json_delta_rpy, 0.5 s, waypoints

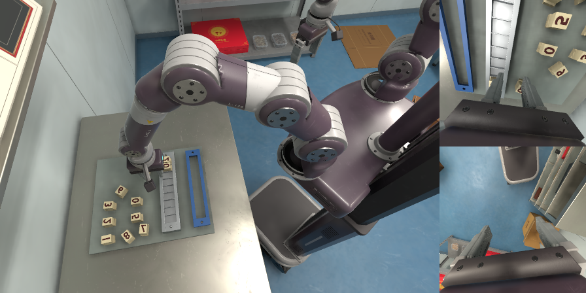R 323 -136 229, 0 0 -100, 0 100 0, 94. L 355 497 79, 7 -3 -100, 51 86 1, 40. Base. Camera -24 551 806, 38 -34 -86, -64 -76 1

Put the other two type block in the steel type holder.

{"right": {"position": {"x": -0.1, "y": 0.5, "z": 0.1}}, "left": {"position": {"x": -26.8, "y": 182.5, "z": -15.3}, "rotation": {"roll": 5.2, "pitch": 2.5, "yaw": 0.3}}}
